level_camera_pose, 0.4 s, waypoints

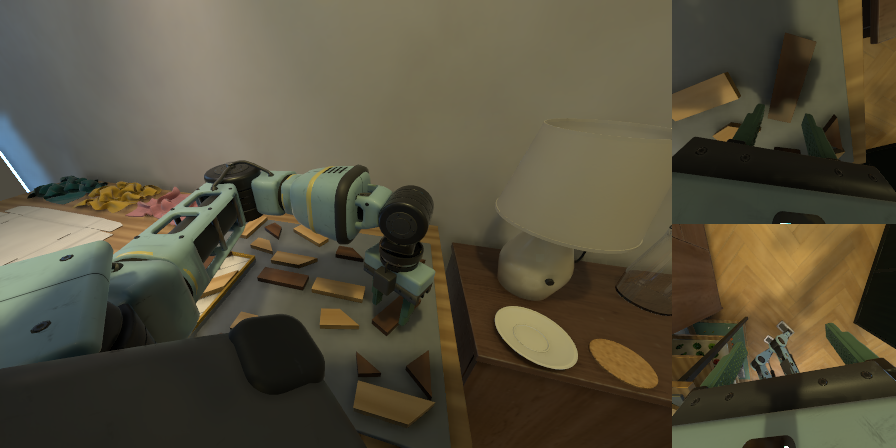R 364 301 -325, 1 100 0, 0 0 -100, 110. L 105 387 313, 0 100 0, 67 0 -74, 53. Base. Head 55 32. Camera 449, 0 53 85, 100 0 0
R591575169501600500500500400110 L526597328500600500567500426053 B500500500 E500500

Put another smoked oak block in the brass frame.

L526604329500600500567500425053 E499500
